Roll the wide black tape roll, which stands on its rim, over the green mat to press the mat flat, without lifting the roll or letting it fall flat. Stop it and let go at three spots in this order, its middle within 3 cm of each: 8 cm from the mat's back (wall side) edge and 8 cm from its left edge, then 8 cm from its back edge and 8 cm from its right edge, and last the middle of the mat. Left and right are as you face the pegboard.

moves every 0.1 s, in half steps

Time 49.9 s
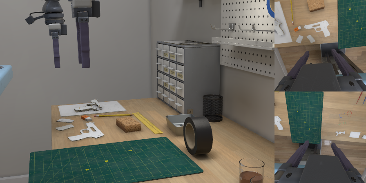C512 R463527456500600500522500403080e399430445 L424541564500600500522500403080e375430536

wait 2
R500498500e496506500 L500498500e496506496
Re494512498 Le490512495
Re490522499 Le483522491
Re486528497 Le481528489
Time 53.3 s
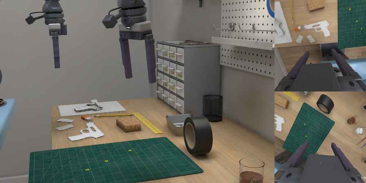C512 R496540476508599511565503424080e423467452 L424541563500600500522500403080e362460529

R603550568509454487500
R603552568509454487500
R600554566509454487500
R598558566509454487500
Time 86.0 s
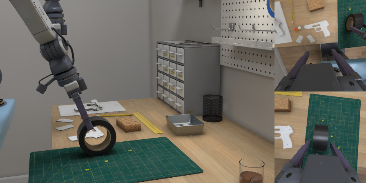C512 R457580510533594509526500403072e407465466 L424541563500600500522500403080e362460529

R529500510500500500474
R529500508
hold
R506500502
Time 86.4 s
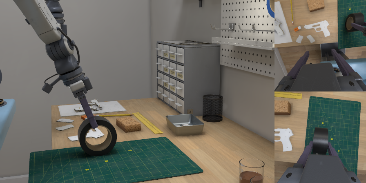C512 R461580512533594509526500403048e410466467 L424541563500600500522500403080e362460529

R504500500500500502500
R510504501497500510500
R518508505493502520500
R526510506492502531500
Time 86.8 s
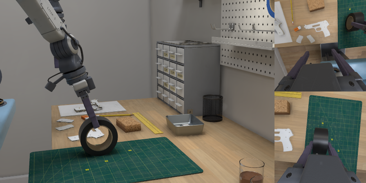C512 R462580512528596507526500403048e412466468 L424541563500600500522500403080e362460529

R531510508490502539500
R533510508489500543500
R535510510489500543500
R535510510489500543500
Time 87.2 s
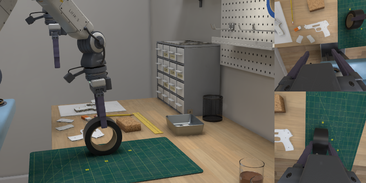C512 R467581513509600502525500403048e422472473 L424541563500600500522500403080e362460529

R539510512489500543500
R547514513491500541500
R557520514490500539500
R563524516494500528500
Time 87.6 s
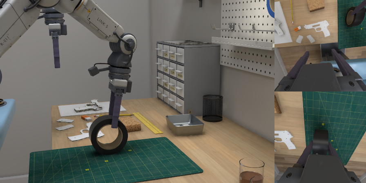C512 R476582516481598495525500403048e437484479 L424541563500600500522500403080e362460529

R567530516495500518500
R565532516497500510500
R563536516
R555538515498500504500
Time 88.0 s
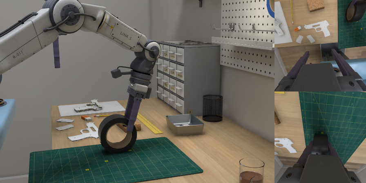C512 R487587519472596492525500403048e449500484 L424541564500600500522500403080e362460529

R547534511
R539528510500500502500
R528522506
R516516503
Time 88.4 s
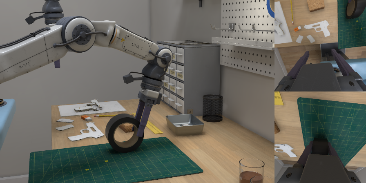C512 R494591520470595492525500403048e454511486 L424541563500600500522500403080e362460529

R508510501500500498524
hold
hold
hold
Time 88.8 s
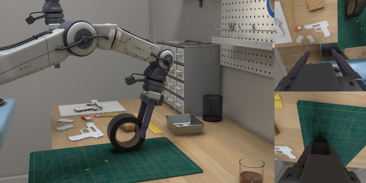C512 R495592521470595492526500403048e455513486 L424541563500600500522500403080e362460529

hold
hold
hold
hold
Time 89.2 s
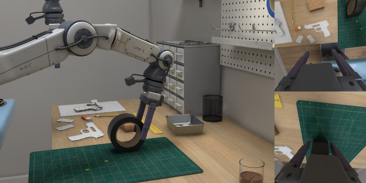C512 R495593521470595492526500403072e455513486 L424541563500600500522500403080e362460529

R498496500
R494486498503500490500
R488474497505500480500
R480462495508500469500
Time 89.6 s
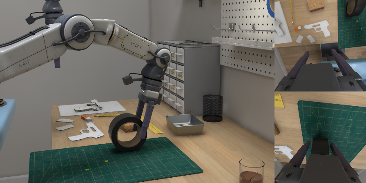C512 R494591520475597493525500403072e452506485 L424541563500600500522500403080e362460529

R476458494510500463500
R473456492510500461500
R471458492510500463500
R471466492508500467500
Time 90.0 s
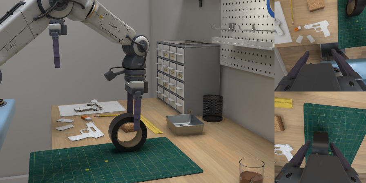C512 R490584519497600499525500403072e440487480 L424541564500600500522500403080e362460529

R476474494506500476500
R484484497503500486500
R492492499502500494500
R498498498
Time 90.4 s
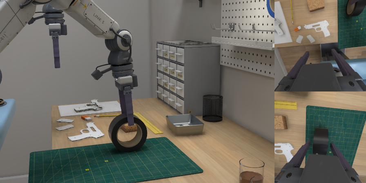C512 R487580519508600502525500403072e432479477 L424541563500600500522500403080e362460529

hold
hold
R502500500501500492500
R504500502505500484500
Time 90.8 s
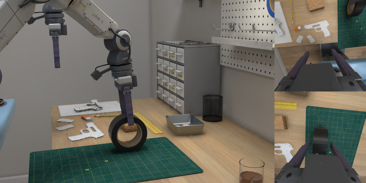C512 R487580518509600502525500403072e432479477 L424541563500600500522500403080e362460529

R506500502506500476500
R506500502506500474500
R506500502506500476500
R504498502505500482500
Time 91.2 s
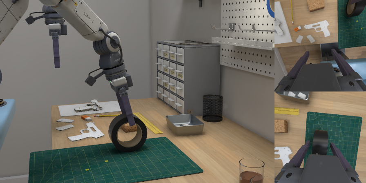C512 R488580519525597506525500403072e428476476 L424541563500600500522500403080e362460529

R502498502503500488500
hold
hold
R500500500500500500474
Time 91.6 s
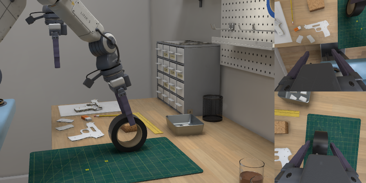C512 R488580519529596507525500403072e426475475 L424541563500600500522500403080e362460529

hold
hold
hold
R502500500500500502500
R508504501497500508500
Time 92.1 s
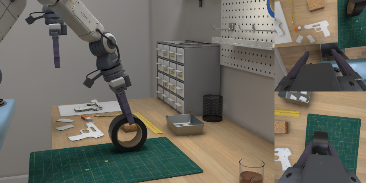C512 R488580519528596507525500403048e426475475 L424541563500600500522500403080e362460529

R516510503495502518500
R524512506492502527500
R531514508492502533500
R537514510490502537500
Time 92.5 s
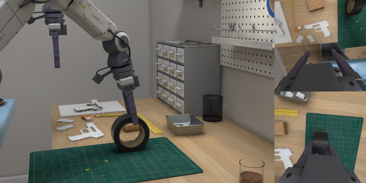C512 R492581520515599503524500403048e433480478 L424541563500600500522500403080e362460529

R545516511492500537500
R553522513494500530500
R557526514496500524500
R553526515497500514500
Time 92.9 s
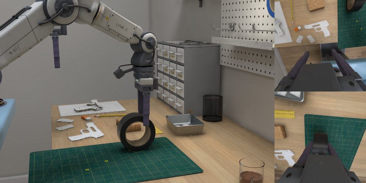C512 R500583522496600499524500403048e446495482 L424541563500600500522500403080e362460529

R549526513499500508500
R539520510
R531518508
R518514505500500500500
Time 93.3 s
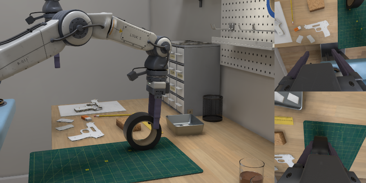C512 R507586524492600498524500403048e453507485 L424541563500600500522500403080e362460529

R510510501500500500532
hold
hold
hold
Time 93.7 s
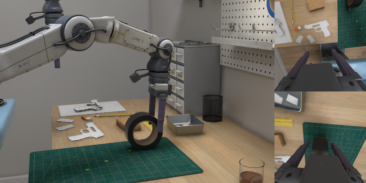C512 R508588524492600498524500403080e454509485 L424541563500600500522500403080e362460529

R500492500500500498500
R498464500501500492500
R494432500503500484500
R476408496506500476500
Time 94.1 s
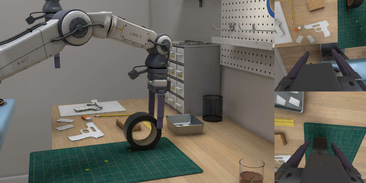C512 R508585524494600498524500403080e451504484 L424541564500600500522500403080e362460529

R453406489506500472500
R439428484506500476500
R439456484505500480500
R455482489
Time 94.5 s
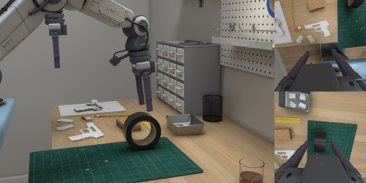C512 R500570522511599503524500403080e437483478 L424541563500600500522500403080e362460529

R476494494
hold
R498502500500500500500
R500500500
hold
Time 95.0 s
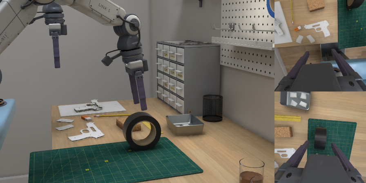C512 R497569521514599503524500403080e434480477 L424541563500600500522500403080e362460529

hold
R496514498500500500494
R492530499
R490546499
R494552498500498500500
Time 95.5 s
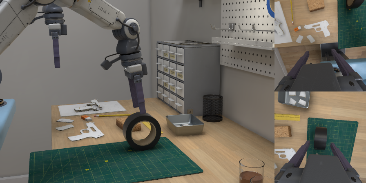C512 R496572521514599503524500403074e434481477 L424541563500600500522500403080e362460529

R498548500
R502538500
R502522500
hold
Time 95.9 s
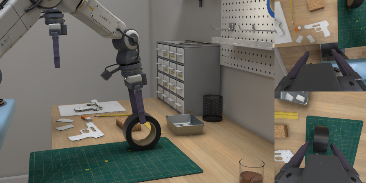C512 R496580521514599504525500403074e436483479 L424541564500600500522500403080e362460529

hold
R500500500500500500472
hold
hold
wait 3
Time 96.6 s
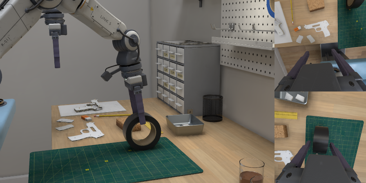C512 R496580521514599503525500403053e436483479 L424541563500600500522500403080e362460529

hold
R500500500
R500500500500500502500
R504502502498504506500
R510506503497508514500
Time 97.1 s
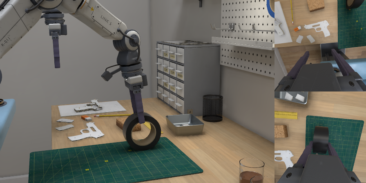C512 R496580521512599503525500403048e436483479 L424541563500600500522500403080e362460529

R516506503495506520500
R518508505495504522500
R516510503495502520500
R514510503495502518500
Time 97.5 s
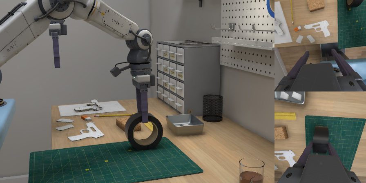C512 R499580522501600500522500402048e443490481 L424541563500600500522500403080e362460529

R508508501
R504508500498500506532
hold
hold
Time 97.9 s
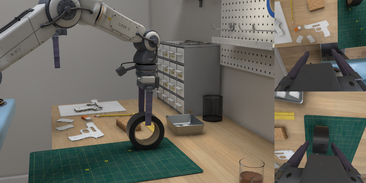C512 R500581522496600499521500402080e446495482 L424541563500600500522500403080e362460529

hold
R500492500502500498500
R502462500503500488500
R502430502505500478500
